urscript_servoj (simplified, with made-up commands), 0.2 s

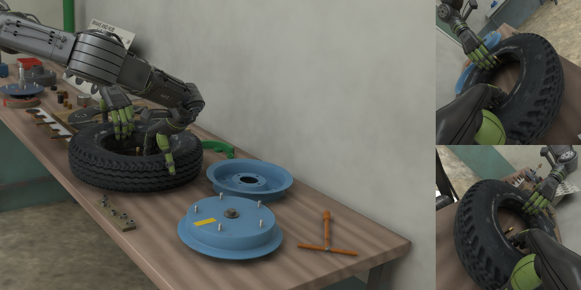R joints 77 74 -103 87 130 -57 -93, 412 -375 72, 5 0 -100, 10 99 0, 96, tips 15 -13 123, 21 105 124, 4 106 126, -12 107 122, -28 105 102. L joints 71 12 -91 79 91 -50 -37, 447 -99 73, 5 1 -100, 12 99 1, 77, tips 16 0 125, 22 -92 126, 5 -92 126, -12 -94 122, -28 -93 108. Torso joints 463. Base. Camera -386 -1405 607, 65 67 -34, 73 -68 7
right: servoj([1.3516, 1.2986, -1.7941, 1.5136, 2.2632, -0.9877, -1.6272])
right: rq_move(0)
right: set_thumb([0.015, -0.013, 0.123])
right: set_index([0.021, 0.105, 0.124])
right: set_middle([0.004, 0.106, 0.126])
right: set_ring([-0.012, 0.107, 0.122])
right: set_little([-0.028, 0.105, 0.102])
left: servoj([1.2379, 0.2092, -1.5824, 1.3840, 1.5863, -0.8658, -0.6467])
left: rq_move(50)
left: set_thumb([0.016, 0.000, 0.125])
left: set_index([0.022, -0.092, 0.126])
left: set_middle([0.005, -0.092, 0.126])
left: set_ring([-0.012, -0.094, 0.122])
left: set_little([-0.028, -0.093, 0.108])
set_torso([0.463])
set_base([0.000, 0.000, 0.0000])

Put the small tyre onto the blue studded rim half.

right: servoj([1.3574, 1.3038, -1.7916, 1.5190, 2.2597, -0.9941, -1.6213])
right: set_index([0.021, 0.106, 0.125])
left: servoj([1.2416, 0.2141, -1.5777, 1.3982, 1.5850, -0.8578, -0.6261])
left: rq_move(89)
left: set_thumb([0.020, -0.049, 0.116])
left: set_index([0.021, -0.067, 0.125])
left: set_middle([0.004, -0.080, 0.124])
left: set_ring([-0.012, -0.088, 0.123])
left: set_little([-0.029, -0.093, 0.107])
set_base([0.000, 0.000, -0.0002])
